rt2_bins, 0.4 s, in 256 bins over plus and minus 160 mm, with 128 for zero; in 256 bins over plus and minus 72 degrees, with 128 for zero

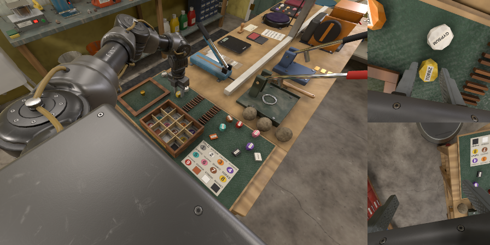R 326 -209 415, 0 0 -100, 0 100 0, 110. L 570 505 36, 0 0 -100, 3 -100 0, 38. Base. Head 42 55. Camera 104 48 682, 42 38 -82, 67 -74 0

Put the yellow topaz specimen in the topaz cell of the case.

0 128 128 128 128 128 128 0 128 128 128 128 128 128 186 128 128 128 128 128
